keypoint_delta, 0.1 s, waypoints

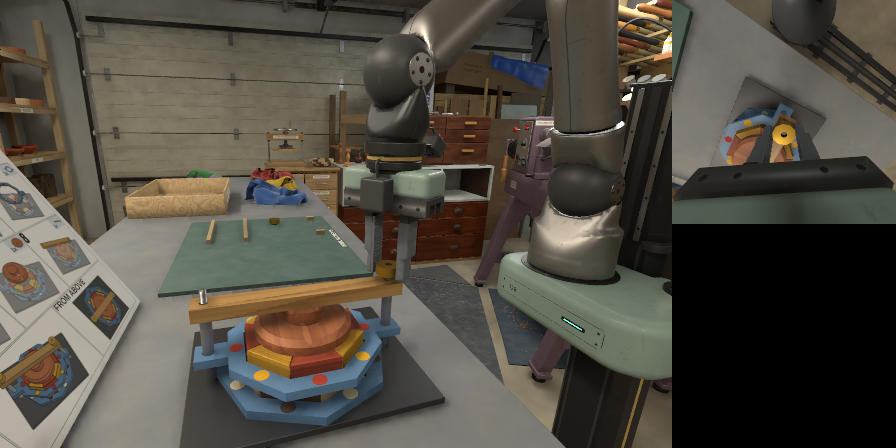R 68 167 412, 0 100 -1, 77 -1 -64, 31. Base. Camera 293, 0 27 96, 100 -1 0

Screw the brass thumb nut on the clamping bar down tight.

R500500502493500505508500495 B500500500
